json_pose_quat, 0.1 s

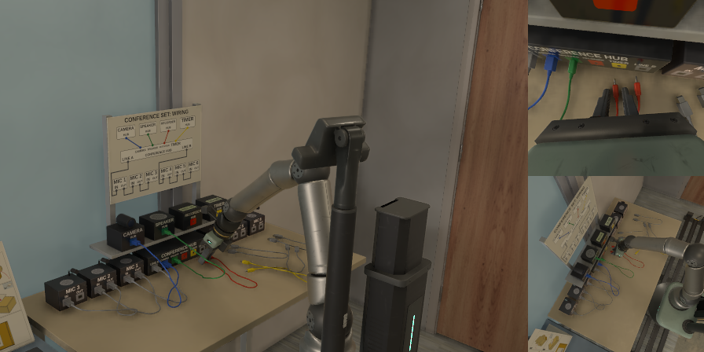R 585 -81 18, 49 11 -86, 22 -98 0, 21. Base. Camera -650 1101 806, 62 -73 -28, -76 -65 4
{"arm": {"position": [0.585, -0.081, 0.018], "rotation": [0.030, -0.960, -0.106, -0.258], "gripper": 0.021}, "base": [0.000, 0.000, 0.000]}

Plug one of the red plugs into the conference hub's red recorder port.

{"arm": {"gripper": 0.000}}
